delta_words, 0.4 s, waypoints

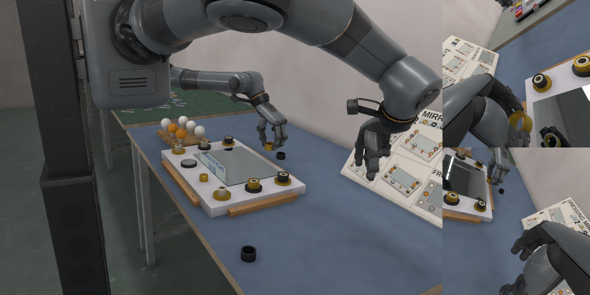R 318 297 662, 0 100 0, 18 0 98, 51, tips 17 13 124, 27 81 125, 6 80 125, -13 40 66. L 169 394 1055, 2 100 -2, -73 3 68, 27, tips 17 -22 123, 25 -66 125, 6 -65 125, -13 -42 57. Base. Camera 507, 0 36 93, 100 -1 0

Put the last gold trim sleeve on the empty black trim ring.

R left 2 up 2 tipaway 0 open 1t500500500i500500500m500500500r500500499 L left 3 up 1 tipaway 0 close 15t502484496i499508498m500508497r500501500 B401497540
